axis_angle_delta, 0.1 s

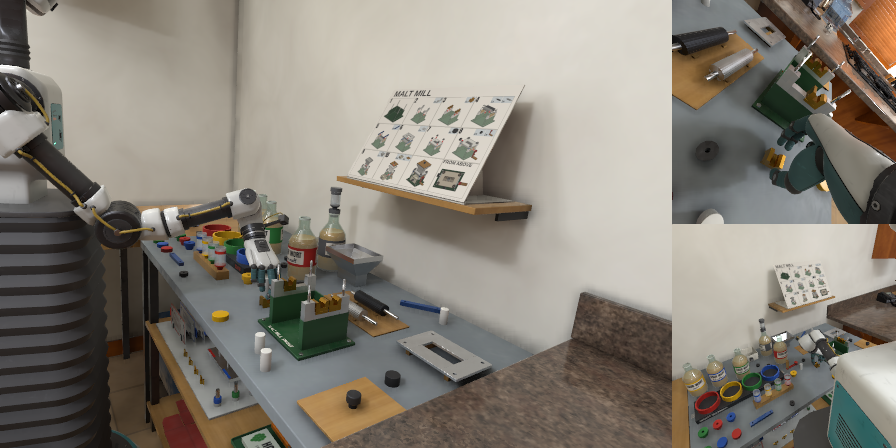R 573 -167 44, 0 0 -100, 28 -96 0, 36, tips 15 21 125, 24 72 125, 6 73 125, -10 40 66, -21 39 59. Base. Camera 379 -1206 471, 33 92 -22, 94 -32 8

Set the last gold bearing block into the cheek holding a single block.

position: 0.0 0.0 -1.9; rotation: 0.74 -0.67 0.01 0.1; gripper: 3.6; thumb: 0.0 0.0 0.0; index: 0.0 -0.1 0.0; middle: 0.0 0.0 0.0; ring: 0.0 0.0 0.0; little: 0.0 0.0 0.0
base: 0.0 0.0 0.0
